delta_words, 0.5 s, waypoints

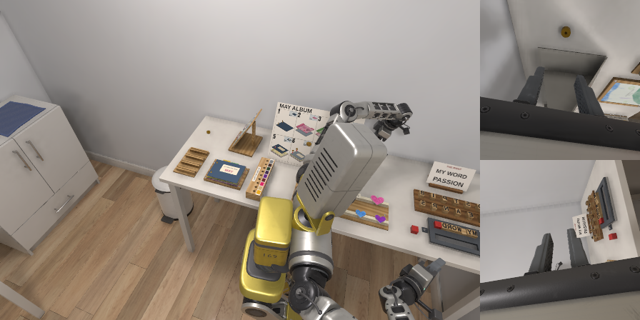R 581 848 392, 86 7 50, 0 99 -14, 23. L 614 926 1045, -31 94 15, -45 0 -89, 46. Base. Camera 1079, -1 70 71, 100 2 0

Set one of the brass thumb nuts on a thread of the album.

R right 0 L left 5 down 138 near 1
